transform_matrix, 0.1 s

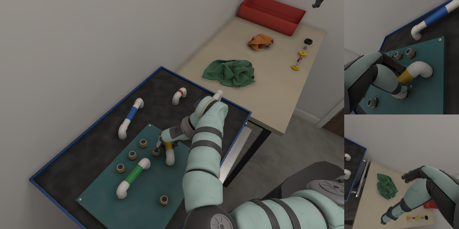R 433 5 403, 0 -1 -100, 100 0 0, 81, tips 13 -10 103, 18 89 104, 3 90 105. L 420 459 42, 2 2 -100, -25 -97 -2, 17, tips 12 -24 105, 17 -53 106, 3 -54 106. Base. Camera 129 637 645, 53 -32 -79, -44 -90 7
right matrix: -0.002 1.000 -0.004 0.433 1.000 0.002 -0.007 0.005 -0.007 -0.004 -1.000 0.403; gripper: 0.081; thumb: 0.013 -0.010 0.103; index: 0.018 0.089 0.104; middle: 0.003 0.090 0.105
left matrix: 0.967 -0.254 0.016 0.420 -0.255 -0.967 0.019 0.459 0.011 -0.023 -1.000 0.042; gripper: 0.017; thumb: 0.012 -0.024 0.105; index: 0.017 -0.053 0.106; middle: 0.003 -0.054 0.106
base: 0.000 0.000 0.000

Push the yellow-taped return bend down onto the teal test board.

left matrix: 0.967 -0.255 0.016 0.420 -0.255 -0.967 0.019 0.459 0.011 -0.023 -1.000 0.041; gripper: 0.020; thumb: 0.012 -0.023 0.105; index: 0.017 -0.055 0.106; middle: 0.003 -0.056 0.105
